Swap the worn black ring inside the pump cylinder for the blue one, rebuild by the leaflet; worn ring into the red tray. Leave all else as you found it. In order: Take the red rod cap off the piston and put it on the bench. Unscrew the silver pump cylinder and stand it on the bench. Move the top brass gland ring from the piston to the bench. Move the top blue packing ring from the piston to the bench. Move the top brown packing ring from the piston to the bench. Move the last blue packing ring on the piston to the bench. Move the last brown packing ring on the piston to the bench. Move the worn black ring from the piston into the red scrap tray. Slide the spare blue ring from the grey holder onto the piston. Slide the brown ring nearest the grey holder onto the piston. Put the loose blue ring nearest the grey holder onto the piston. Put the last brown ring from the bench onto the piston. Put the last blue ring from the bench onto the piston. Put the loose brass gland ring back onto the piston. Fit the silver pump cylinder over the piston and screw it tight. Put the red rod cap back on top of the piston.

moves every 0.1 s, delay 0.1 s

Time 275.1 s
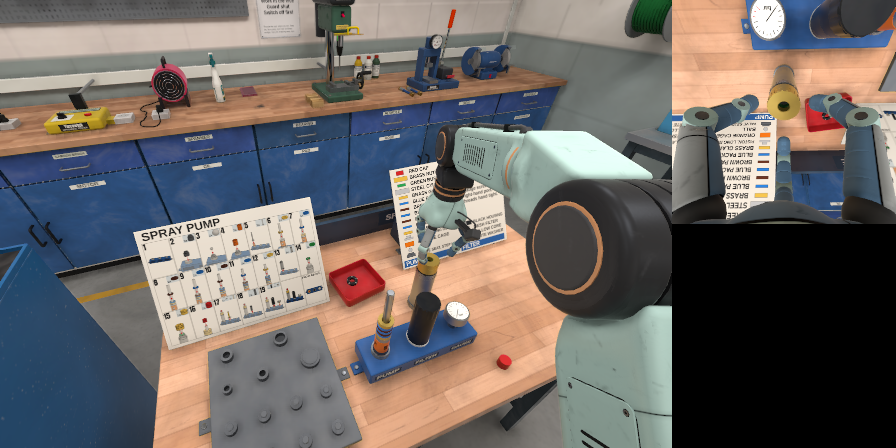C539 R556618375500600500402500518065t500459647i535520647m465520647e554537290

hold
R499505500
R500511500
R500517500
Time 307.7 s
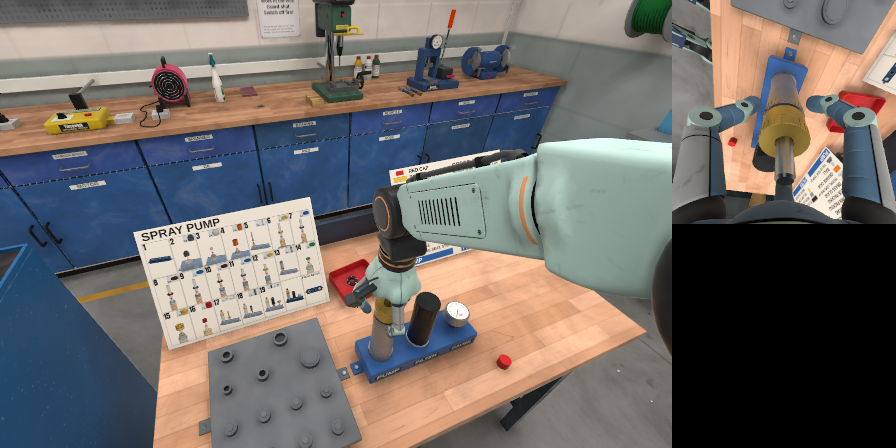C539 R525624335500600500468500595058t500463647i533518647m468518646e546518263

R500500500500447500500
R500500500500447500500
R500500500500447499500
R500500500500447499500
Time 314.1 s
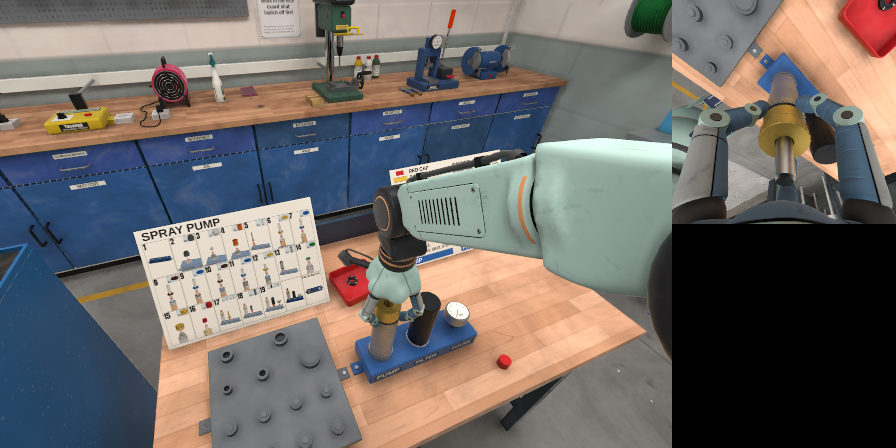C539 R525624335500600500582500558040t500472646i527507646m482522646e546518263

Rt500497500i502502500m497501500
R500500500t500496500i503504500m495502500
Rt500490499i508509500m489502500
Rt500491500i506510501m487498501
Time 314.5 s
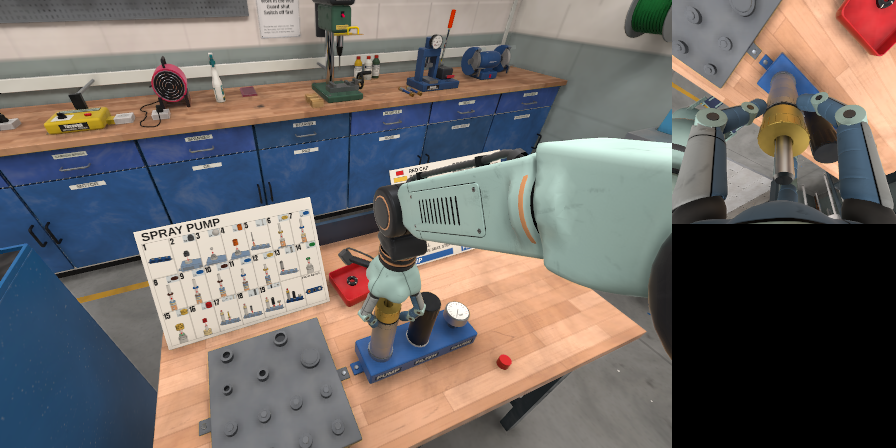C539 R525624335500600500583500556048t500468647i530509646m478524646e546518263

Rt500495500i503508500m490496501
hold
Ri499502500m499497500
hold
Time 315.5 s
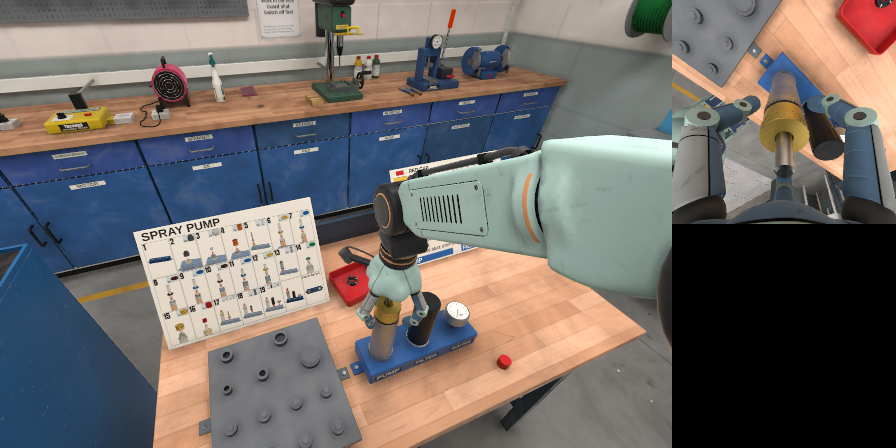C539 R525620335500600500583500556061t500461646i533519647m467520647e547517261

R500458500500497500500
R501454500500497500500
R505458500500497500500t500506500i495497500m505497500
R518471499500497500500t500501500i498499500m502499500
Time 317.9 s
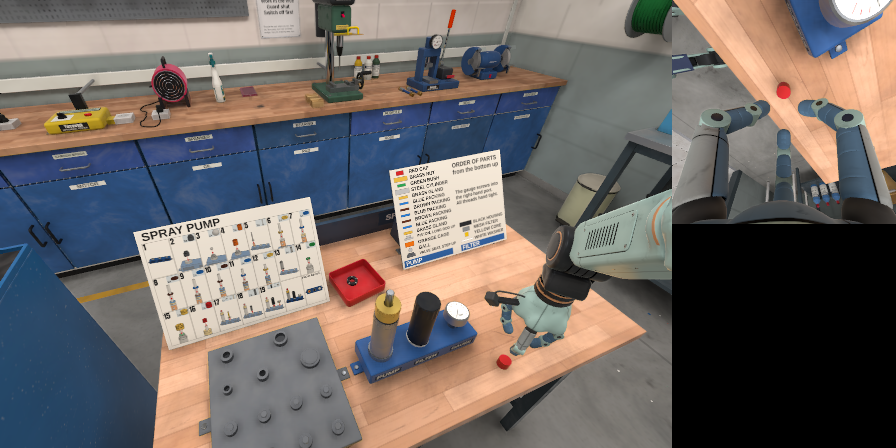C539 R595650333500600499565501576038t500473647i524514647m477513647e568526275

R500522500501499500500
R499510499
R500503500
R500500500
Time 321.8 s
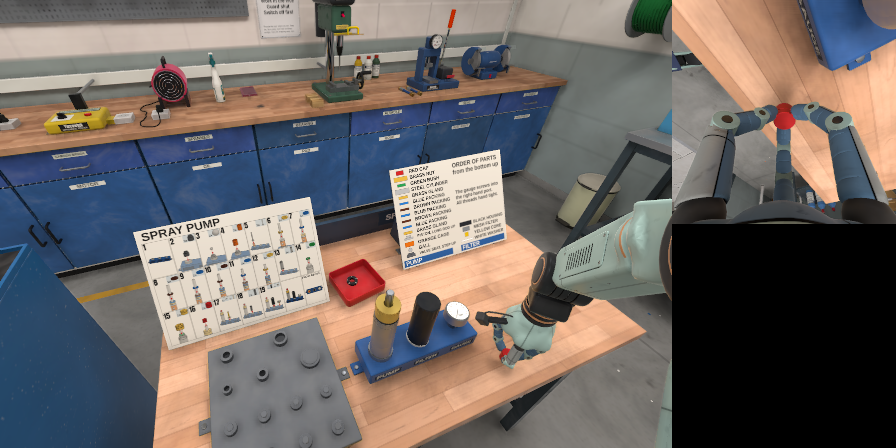C539 R594654333500600500559500580018t500484645i515509646m485508646e569528278

R493454500499487500500
R492452500499486500500
R493451500500486500500
R493450501500485500500
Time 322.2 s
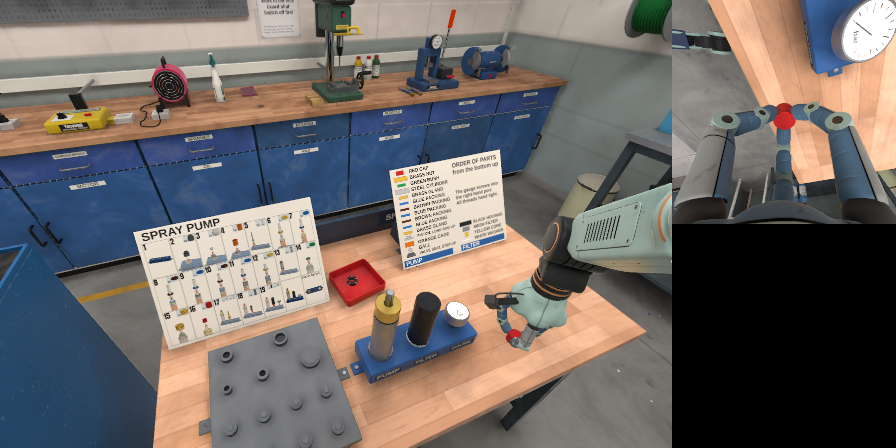C539 R591633333500600501541500591018t500484645i515509646m485508646e563520267

R492451500499485500500
R492451500499486500500m537480468
R491451501500486500500
R489452501500485500500
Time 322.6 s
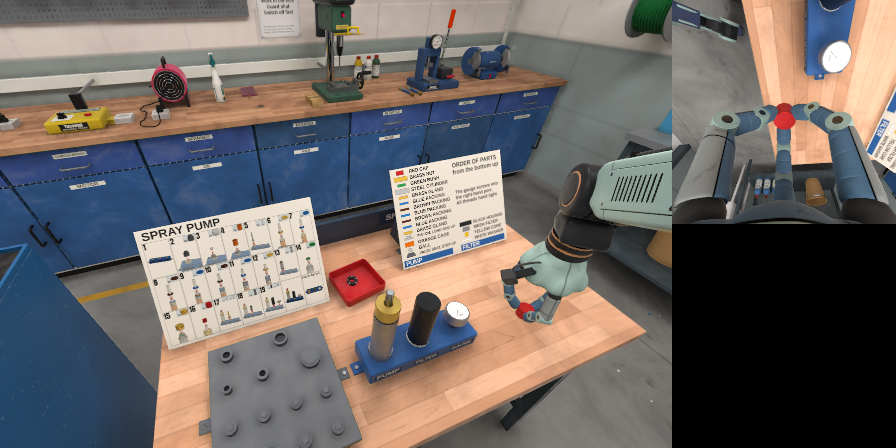C539 R587611333500600501520499598018t500484645i515509646m485509646e559516257

R483457500499484500500
R476464501499483500500
R468473501500483500500
R462482501500483500500
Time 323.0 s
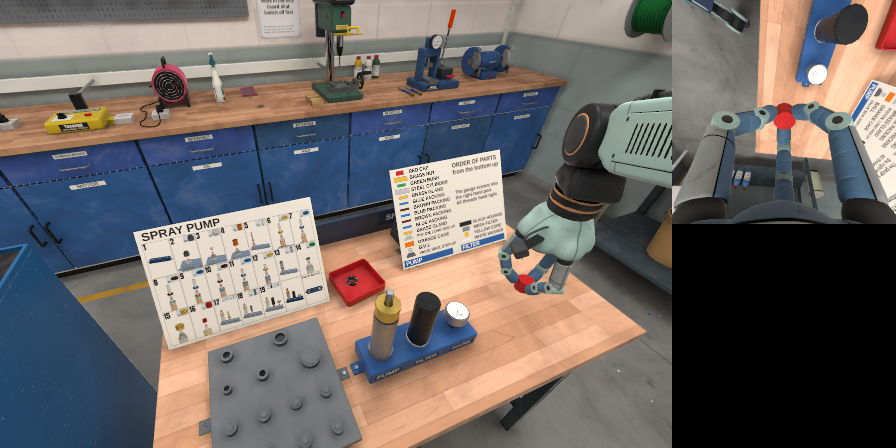C539 R575594333501600500491500600018t500484645i515509646m485509646e556513251

R456490502500483501500
R452496503499483501500
R450499502500483500500
R449501502500483500500
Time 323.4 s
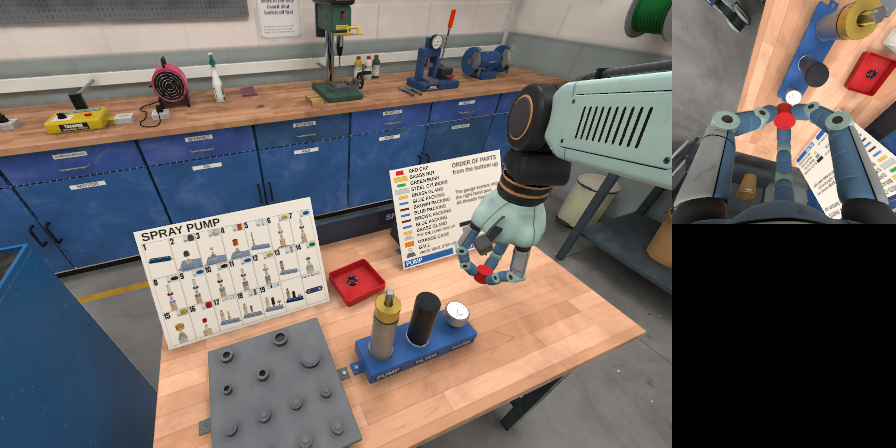C539 R557592334501600500469500595018t500484645i515509646m485509646e553513249

R449500502500483501500
R450500502500483501500
R452500502500484501500
R457501501500486501500
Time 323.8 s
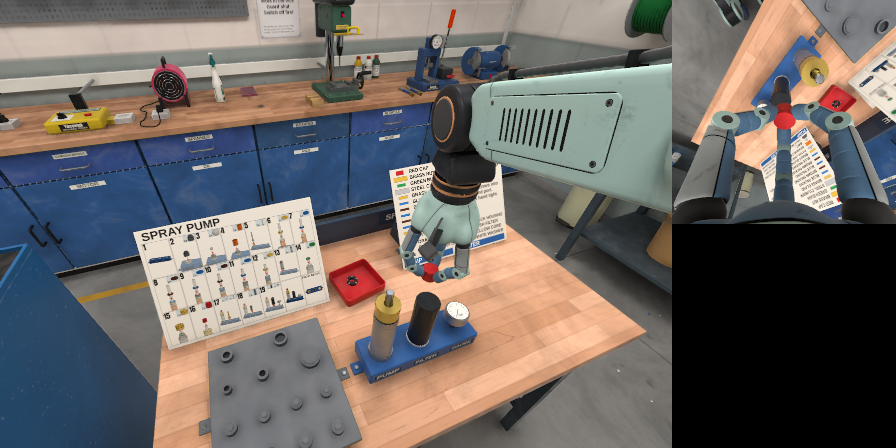C539 R533592335501600500443500582018t500484645i515509646m485509646e551513251

R469501501500489501500
R481500501500493501500
R491500500
Ri463480469m537481468
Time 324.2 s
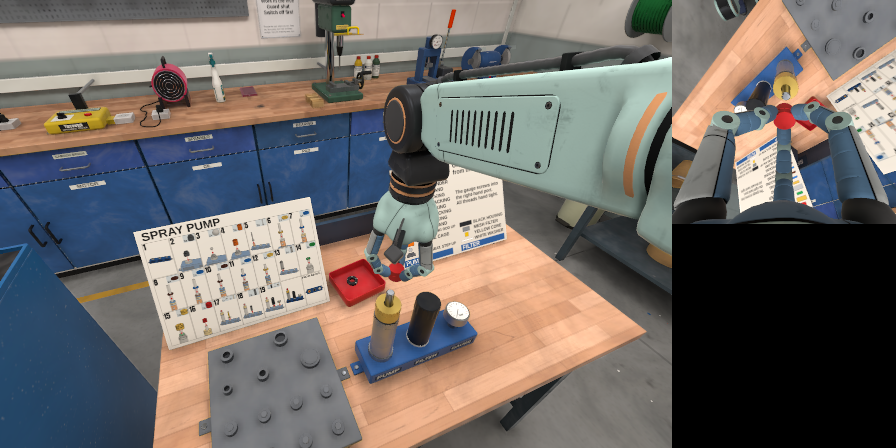C539 R525592335500600500436500577018t500484645i515509646m485509646e549514253

hold
hold
hold
R500507500
R500515500
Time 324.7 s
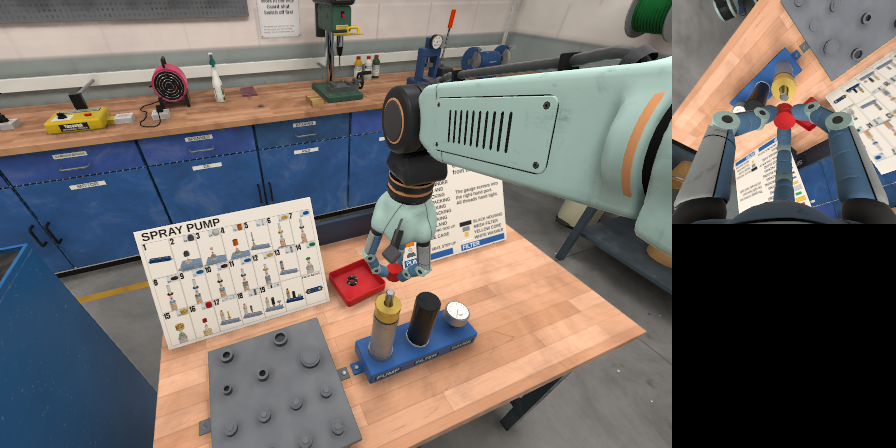C539 R525594335500600500436500577018t500484645i515509646m485509646e549514253

R500521500
R500523500
R500519500
R500513500
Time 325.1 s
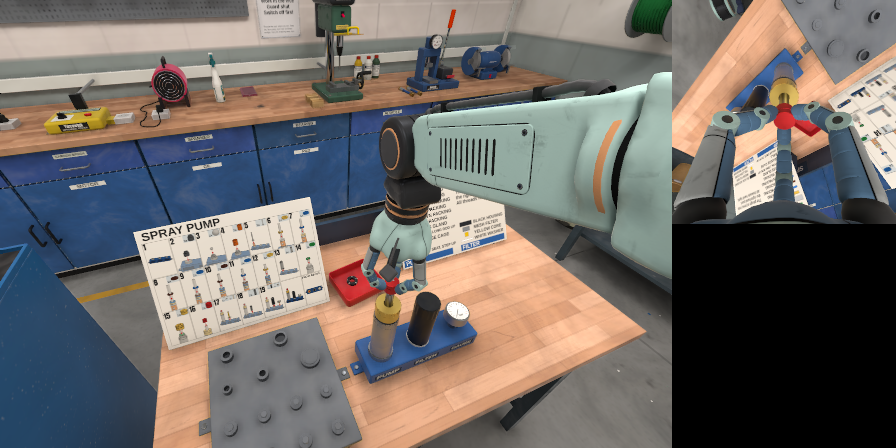C539 R525602335500600500436500577018t500484645i515509646m485509646e548515255

R500510500
R500509500
R500510500
R500510500
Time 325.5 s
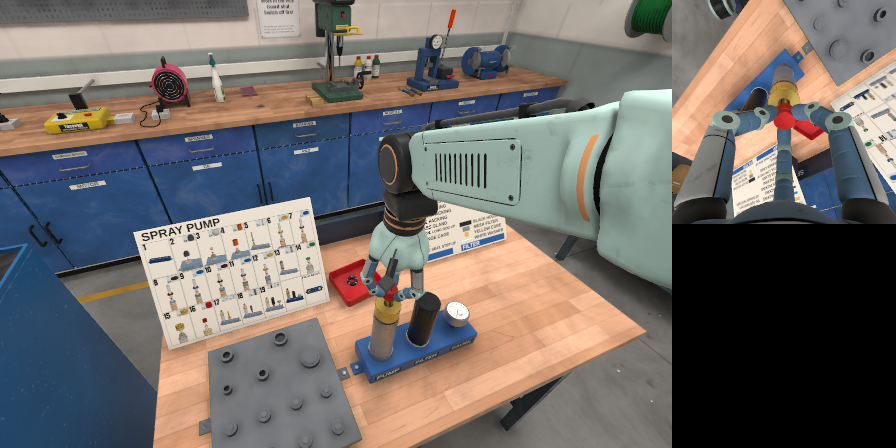C539 R525606336500600501437499577018t500484645i515509646m485509646e548515257

R500513500t500527483i463481469
R500515500t500527482i464479469m536479469
R500515500
hold
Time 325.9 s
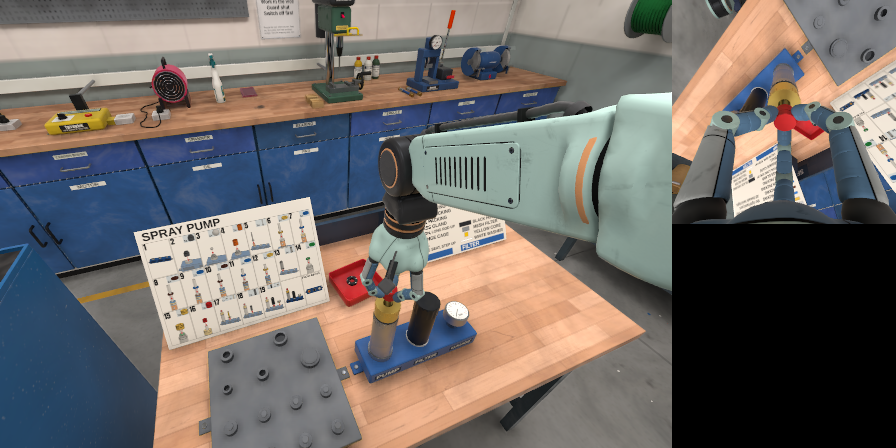C539 R525606336500600501437499577018t500484644i515509645m485509645e548515257

hold
R500509500
R500505500
R500501501
R500498500
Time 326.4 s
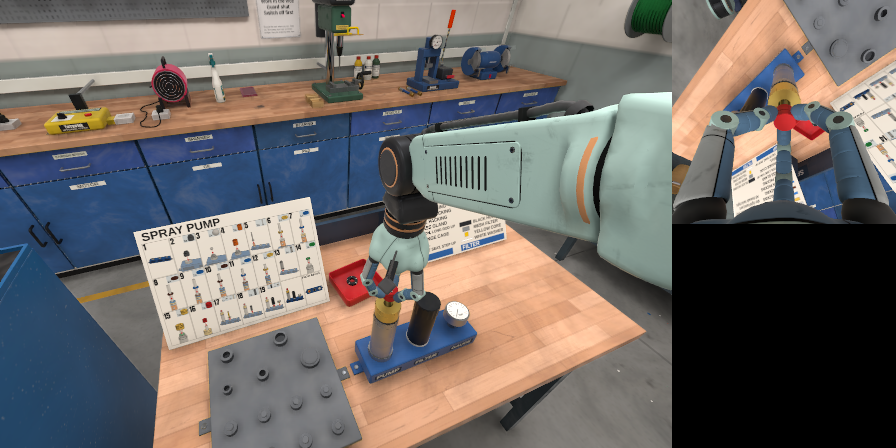C539 R525606335500600500437500577018t500484644i515508645m485508645e548515256

R500496500
R500495500
R500495500
hold
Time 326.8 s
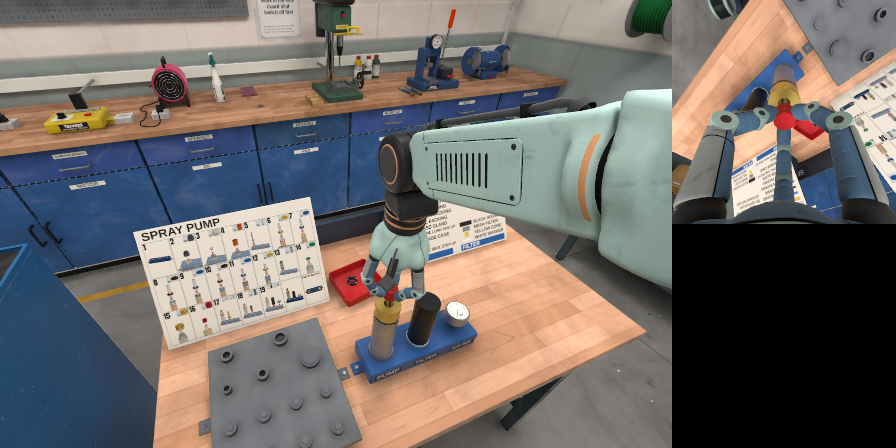C539 R525605335500600500437500577018t500484645i516508646m485508646e548515256

hold
R500500500
R500503500t500522488i471484479m529484479
R500503499t500508497i489494495m511494495
Rt500499500i501500500m499500500
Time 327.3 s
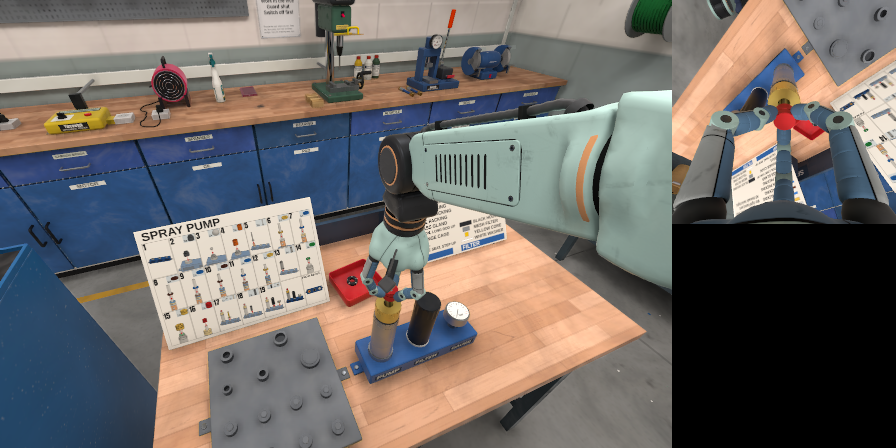C539 R525606335500600500437500577018t500483645i516508646m485508646e548515256

Rt500497500i502501500m497501500
Rt500495500i504502500m496502500
Rt500492500i506504500m493504500
Rt500492501i506504500m494504500
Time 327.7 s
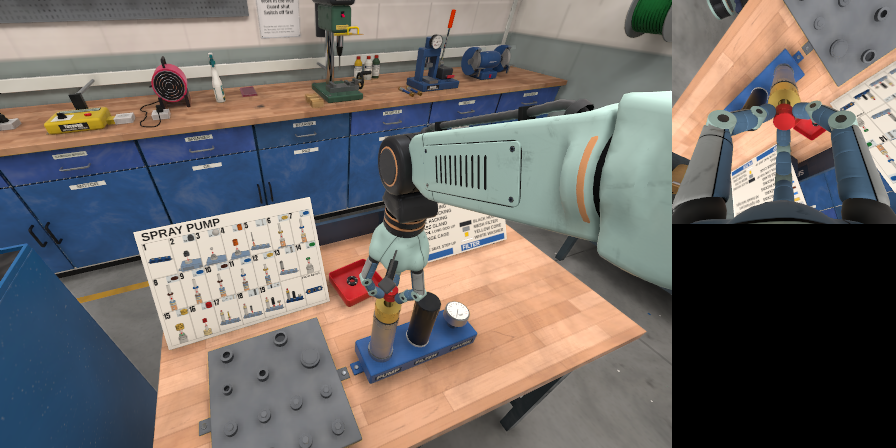C539 R525606335500600500437500577029t500477645i520511646m480511646e548515256

Rt500496501i504503500m496503500
R500499500t500494501i506504500m494504500
R500494500t500483501i515509501m485509501
R500487500t500480500i517510500m483510500
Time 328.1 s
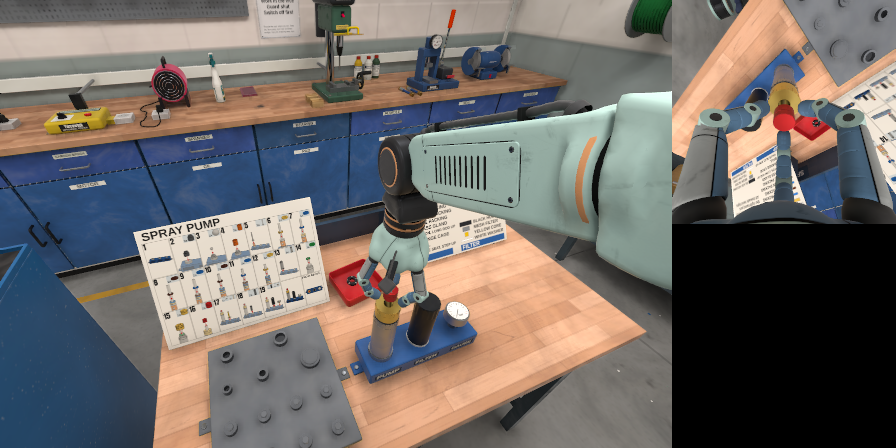C539 R525605335500600500437500577048t500468647i528516646m472516646e548515256

R501477499i514508500
R503469496
R510469487m497502500
R518474478
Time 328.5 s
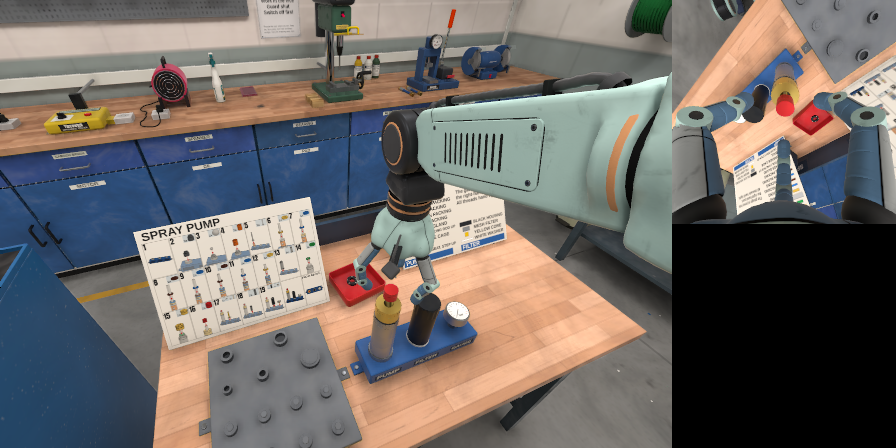C539 R526595334500600500436500577078t500453646i541523646m459523646e550513250

R522477474
R521481475
R516487481
R510492489
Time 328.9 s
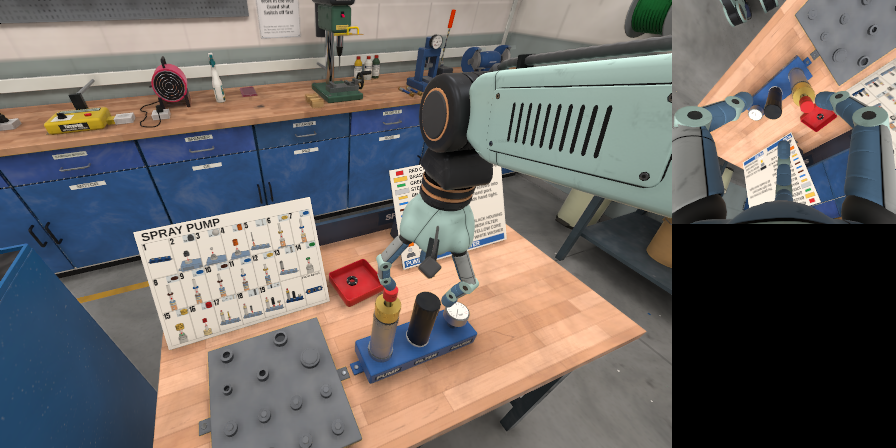C539 R535585323500600501437499577079t500452646i541524646m459524647e553510238

R505496495
hold
R500500500
hold
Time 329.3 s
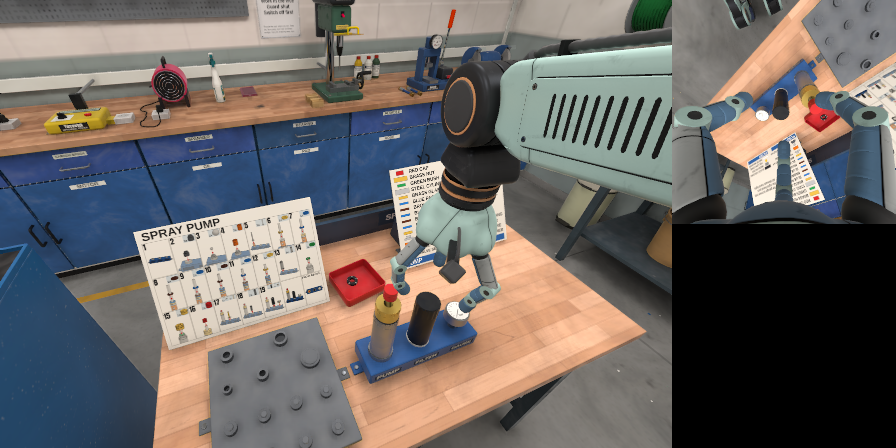C539 R537584321500600500436500577079t500452646i541524646m459524647e554510236

hold
hold
hold
hold
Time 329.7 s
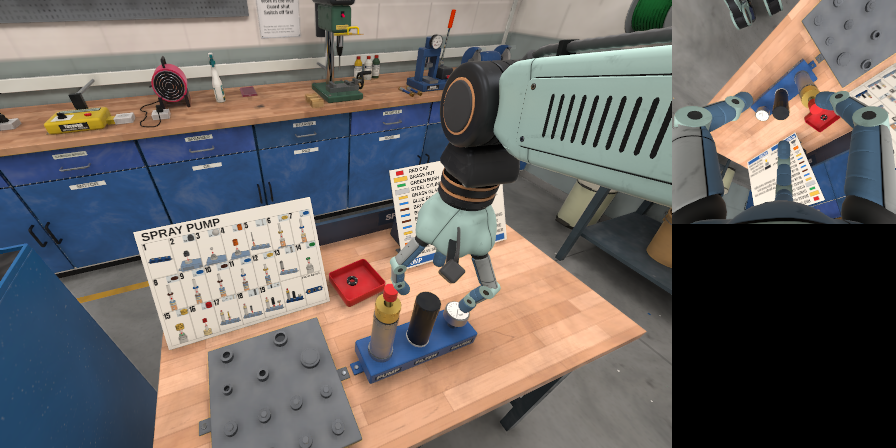C539 R537584321500600500436500577079t500452646i541524646m459524647e554510237

hold
hold
hold
hold
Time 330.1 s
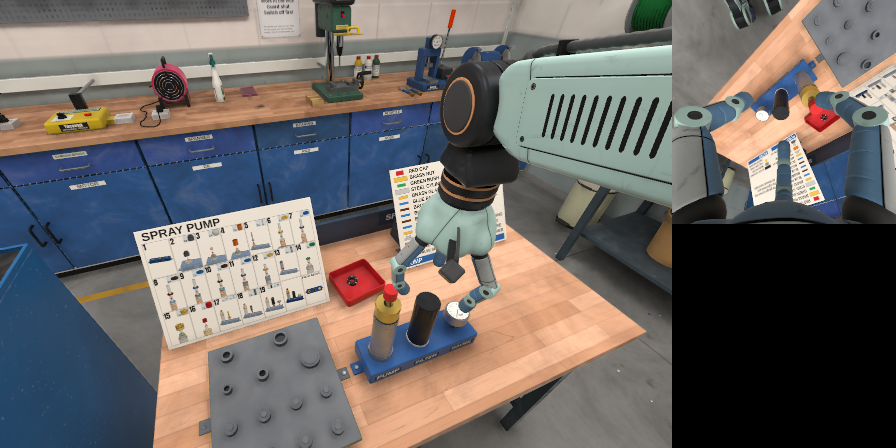C539 R537584321500600500436500577079t500452646i541524646m459524647e554510237

done
